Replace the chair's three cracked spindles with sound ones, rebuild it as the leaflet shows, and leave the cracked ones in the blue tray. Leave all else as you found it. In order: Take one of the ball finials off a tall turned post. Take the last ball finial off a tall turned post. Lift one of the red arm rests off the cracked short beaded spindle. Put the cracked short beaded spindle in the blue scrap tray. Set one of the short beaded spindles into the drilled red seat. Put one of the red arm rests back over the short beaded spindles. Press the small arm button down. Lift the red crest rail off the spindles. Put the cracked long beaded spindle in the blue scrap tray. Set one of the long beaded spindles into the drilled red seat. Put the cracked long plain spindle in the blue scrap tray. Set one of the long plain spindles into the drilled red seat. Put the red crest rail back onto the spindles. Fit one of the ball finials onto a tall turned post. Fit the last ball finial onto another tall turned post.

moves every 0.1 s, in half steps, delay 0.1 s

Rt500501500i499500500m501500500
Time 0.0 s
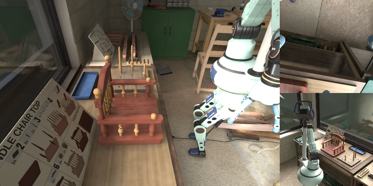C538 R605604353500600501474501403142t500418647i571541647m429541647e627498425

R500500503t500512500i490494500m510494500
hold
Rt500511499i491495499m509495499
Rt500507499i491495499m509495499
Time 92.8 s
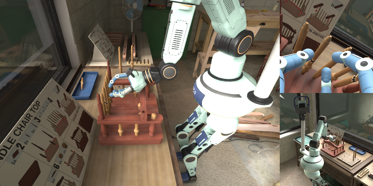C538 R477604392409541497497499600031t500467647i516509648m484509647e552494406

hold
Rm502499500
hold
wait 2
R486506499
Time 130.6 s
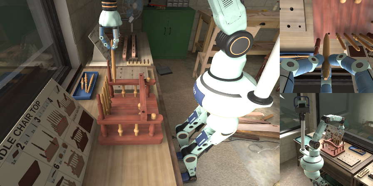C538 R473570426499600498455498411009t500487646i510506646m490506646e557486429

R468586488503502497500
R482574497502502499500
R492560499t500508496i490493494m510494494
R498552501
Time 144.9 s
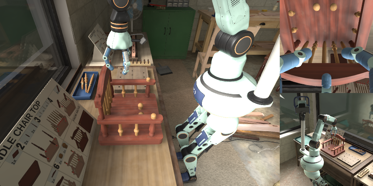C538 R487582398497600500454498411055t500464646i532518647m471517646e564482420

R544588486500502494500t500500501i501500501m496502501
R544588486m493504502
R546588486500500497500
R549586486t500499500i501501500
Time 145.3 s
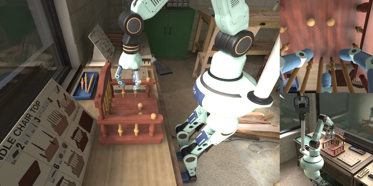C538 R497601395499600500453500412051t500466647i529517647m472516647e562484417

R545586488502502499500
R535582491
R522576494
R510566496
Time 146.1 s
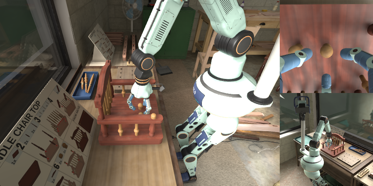C538 R508631392500600501453501412054t500465647i530518647m470517647e550495410

hold
R500500500
R500512500t500505500i496497500m505497500
R500534500
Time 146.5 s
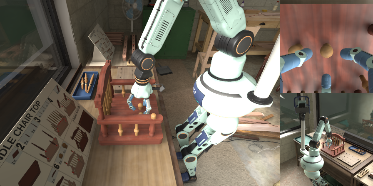C538 R508632392500600501453501412052t500466647i530517647m470517647e550495410

R500546500t500505500i496497500m505497500
R500546500t500505500i496498500m505497500
R501534502t500505500i496498500m505497500
Rt500505500i496498500m505497500
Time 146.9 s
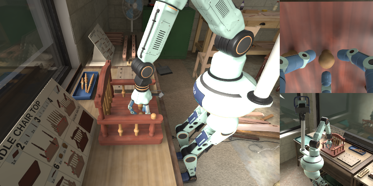C538 R508641392500600501453501412039t500473647i524514647m477513647e544501408

R500502500t500505500i496498500m505497500
Rt500505500i496498500m505497500
Rt500505500i496498500m505497500
Rt500505500i496498500m505497500
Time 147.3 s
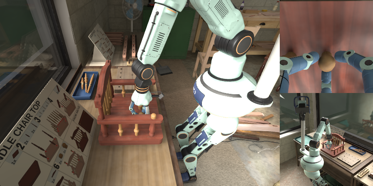C538 R508641392500600501453501412027t500479647i520512647m482510647e544501408

Rt500501500i498499500m501499500
Rt500506497i492495496m508495495
Rt500512494i485491492m516491491
R500486500t500517492i479488488m521488487
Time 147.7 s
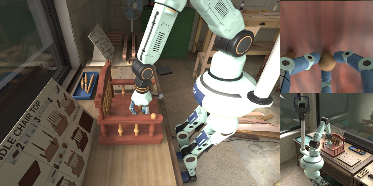C538 R508641392500600501453501412024t500480647i519511647m484509647e544501408

R500460500m520489488
R492434494
R477418480m519490489
R465408469
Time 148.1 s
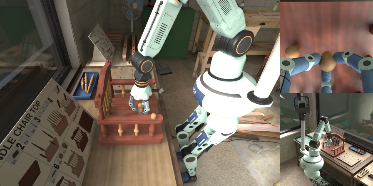C538 R506628391500600501452501412022t500481646i519511646m485509646e551494410

R459404462
R457408460
R455408457
R452408457
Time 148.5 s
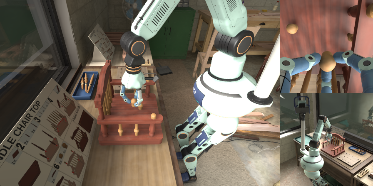C538 R496607382500600501453501412022t500481646i519511646m485509646e557489410

R448414458
R440416459
R436420460
R432422461
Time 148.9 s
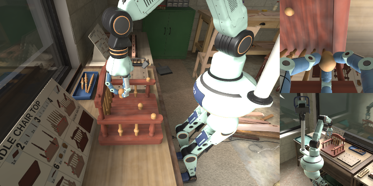C538 R484588373500600501452501412022t500481646i519511646m485509646e555491407

R430424465
R431440470
R436464476
R454498484
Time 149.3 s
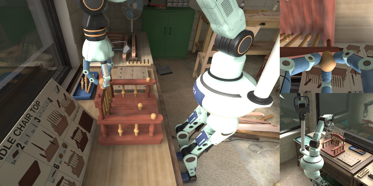C538 R469575366500600501452501412022t500481646i519511646m485509646e547501403

R478528493
R494536500
hold
R500506500
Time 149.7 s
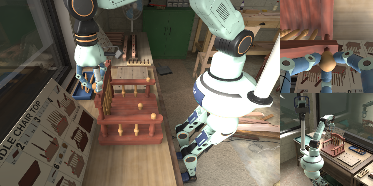C538 R467580365500600501452501412022t500481646i519511646m485509646e544504401

hold
hold
R500508500
R501518502
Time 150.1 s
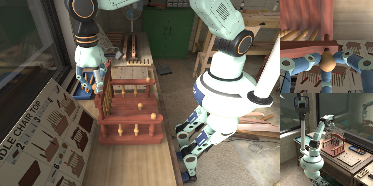C538 R467581365500600501452501412022t500481646i519511646m485509646e544504401

R501524502i480487488
R500522500
R500512500
hold
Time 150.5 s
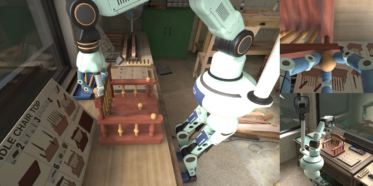C538 R467585365500600501452501412022t500481646i519511646m485509646e543505401

hold
Rt500511495i485490492m514492493
Rt500504499i495497498m505497498
R500498500t500499500i501500500m499500500
Rt500497500i503502500m497502500
Rt500495500i504502500m496502500
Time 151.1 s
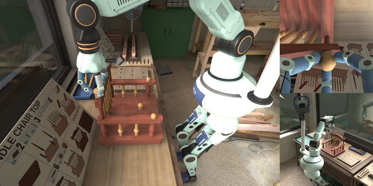C538 R467585365500600501452501412026t500479647i520512647m484509647e543505401

hold
Ri501501500m496502500
Ri499500500m497502500
Rt500499500
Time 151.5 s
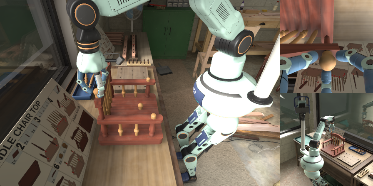C538 R467585365500600501452501412034t500475647i523513646m480512646e544505401

R500494500m498501500
R502486499
R502478499
R502474499
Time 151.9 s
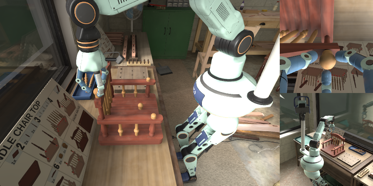C538 R467583365500600501452501412035t500474647i522513646m478513646e544504401

R502482499
hold
hold
hold
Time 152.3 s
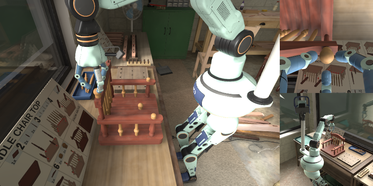C538 R467580365500600501452501412035t500474647i522513646m478513646e544504402

Rt500512500i490494500m510494500
R500502500
Rt500504499i496498499m504498499
Rt500513494i484490491m517491491
Rt500506498i494496497m506496497
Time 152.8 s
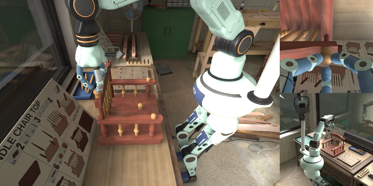C538 R467580365500600501452501412017t500484646i514508646m485508646e544504401

Rt500515494i484491491m516491491
Rt500518489i479488484m521488484
Rt500496502i504503503m496503503
Rt500493503i506504505m493504505
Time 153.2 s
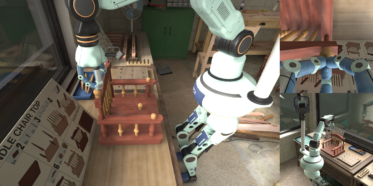C538 R467580365500600501452501412000t500493643i506503642m495503642e544504401

R500502500t500493503i507504504
R500504500i504502503
R500504500m499501501
R500506500
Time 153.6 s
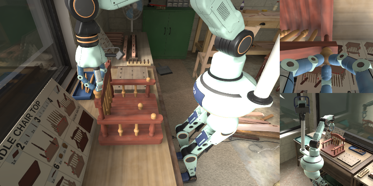C538 R467580365500600501452501412012t500486646i512507646m488507646e544504401

R500508500
R500512500
R500518500i500501500
R498522501
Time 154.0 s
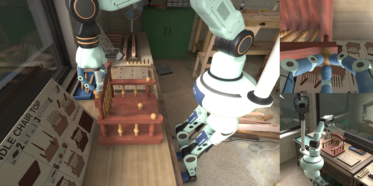C538 R467581365500600501452501412012t500486646i512506646m488507646e544504401

R498528501
R500528500500500497500
Rt500502499i498499499m503499499
Rt500505498i494497498m507496497
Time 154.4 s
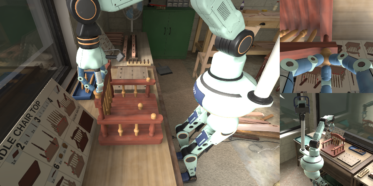C538 R467582365499600500452500412012t500486646i512506645m488507646e544504402

hold
hold
R498498501t500502499i496498499m505498498
R501472504t500492500i505504500m496503500
R513454512t500481501i515509501m485509501
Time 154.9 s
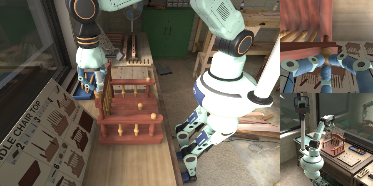C538 R467580365501600501452501412009t500487645i511506645m490506645e544504402

R532452525t500478502i519512502m480512502
R551486540
R564526553
R570548559
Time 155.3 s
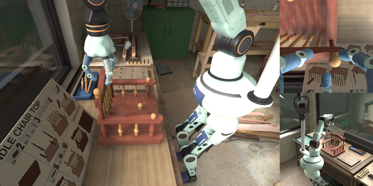C538 R477577373500600501452501412052t500465647i529517647m471517647e554492408

R567554559
R561558561i501500500
R555562561
R548568559
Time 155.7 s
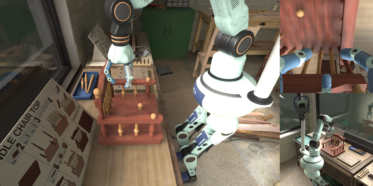C538 R491590387500600500452500412054t500465647i530518647m470518647e561485415

R544576560
R538578559
R536578559
R537576558
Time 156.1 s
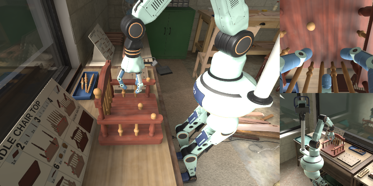C538 R500606400501600500453500412054t500465647i530517647m470518647e560485418

R540576558
R532576546
R522576528
R510568512
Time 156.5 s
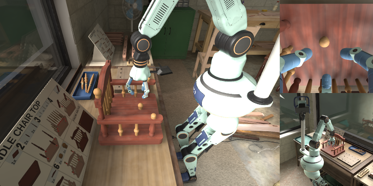C538 R507621409501600500452500412054t500465647i530517647m470518647e556487420

R503556503
R500530500
hold
hold
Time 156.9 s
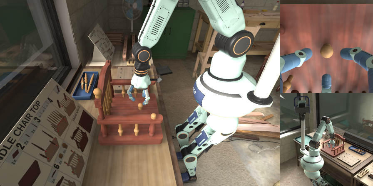C538 R507631410501600500453501412054t500465647i530517647m470518647e549493419

R502522499t500506500i495497500m504497500
R500546500
R500550500t500506500i495497500m504497500
R500540500t500506500i495497500m504498500
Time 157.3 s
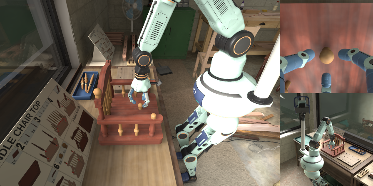C538 R508638410501600500453501412044t500470647i526515647m473515647e545498418

R500524500t500506500i495497500m504498500
Rt500506500i495497500m504498500
Rt500506500i495497500m504498500
Rt500506500i495497500m504498500
